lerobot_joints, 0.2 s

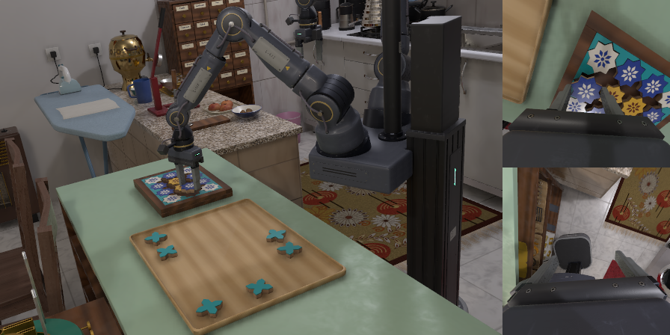R joints -4 9 11 102 -22 76 21, 397 -203 317, 0 0 -100, 0 -100 0, 110. L joints 5 43 -38 93 12 40 49, 443 435 62, 0 0 -100, 100 0 0, 56. Torso joints 531. Base. Camera -731 1443 694, 62 -69 -36, -77 -63 -11
{"right_j1.pos": -4.1, "right_j2.pos": 8.9, "right_j3.pos": 10.7, "right_j4.pos": 101.7, "right_j5.pos": -21.7, "right_j6.pos": 75.8, "right_j7.pos": 21.3, "right_grip.pos": 100, "left_j1.pos": 4.8, "left_j2.pos": 43.3, "left_j3.pos": -37.8, "left_j4.pos": 93.1, "left_j5.pos": 12.4, "left_j6.pos": 39.7, "left_j7.pos": 49.2, "left_grip.pos": 51, "t1.pos": 531.1, "forward.pos": 0.0, "left.pos": 0.0, "turn_left.pos": 0.0}

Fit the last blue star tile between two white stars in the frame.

{"right_j1.pos": -4.1, "right_j2.pos": 8.9, "right_j3.pos": 10.7, "right_j4.pos": 101.7, "right_j5.pos": -21.7, "right_j6.pos": 75.9, "right_j7.pos": 21.3, "right_grip.pos": 100, "left_j1.pos": 5.0, "left_j2.pos": 43.5, "left_j3.pos": -37.6, "left_j4.pos": 92.8, "left_j5.pos": 12.5, "left_j6.pos": 39.5, "left_j7.pos": 49.1, "left_grip.pos": 48, "t1.pos": 531.2, "forward.pos": 0.0, "left.pos": 0.0, "turn_left.pos": 0.0}
